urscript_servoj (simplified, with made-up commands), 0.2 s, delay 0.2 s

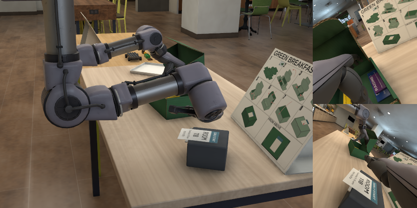R joints -8 5 108 51 -74 -59, 394 -142 891, 8 27 -96, 50 82 27, 31, tips 55 104 74, 31 145 95, 5 154 102, -20 145 98, -44 120 88. L joints -1 -5 103 0 -65 3, 479 229 910, 0 -11 -99, -100 -5 0, 96, tips 15 33 110, 28 -124 112, 5 -126 112, -18 -123 111, -43 -117 91. Torso joints 591. Base. Camera -47 -1008 1345, 32 88 -35, 94 -34 1
right: servoj([-0.1408, 0.0816, 1.8881, 0.8984, -1.3000, -1.0290])
right: rq_move(173)
right: set_thumb([0.055, 0.104, 0.074])
right: set_index([0.031, 0.145, 0.095])
right: set_middle([0.005, 0.154, 0.102])
right: set_ring([-0.020, 0.145, 0.098])
right: set_little([-0.044, 0.120, 0.088])
left: servoj([-0.0139, -0.0807, 1.8045, -0.0026, -1.1413, 0.0552])
left: rq_move(0)
left: set_thumb([0.015, 0.033, 0.110])
left: set_index([0.028, -0.124, 0.112])
left: set_middle([0.005, -0.126, 0.112])
left: set_ring([-0.018, -0.123, 0.111])
left: set_little([-0.043, -0.117, 0.091])
set_torso([0.591])
set_base([0.000, 0.000, 0.0000])

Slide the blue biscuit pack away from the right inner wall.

right: rq_move(174)
right: set_thumb([0.055, 0.104, 0.075])
right: set_index([0.030, 0.146, 0.095])
right: set_middle([0.005, 0.153, 0.103])
right: set_ring([-0.020, 0.145, 0.097])
right: set_little([-0.044, 0.122, 0.085])
left: servoj([0.0086, -0.0997, 1.7640, -0.0344, -1.1218, 0.0492])
left: set_thumb([0.015, 0.018, 0.120])
left: set_index([0.026, -0.111, 0.120])
left: set_middle([0.005, -0.114, 0.121])
left: set_ring([-0.016, -0.111, 0.119])
left: set_little([-0.041, -0.108, 0.099])
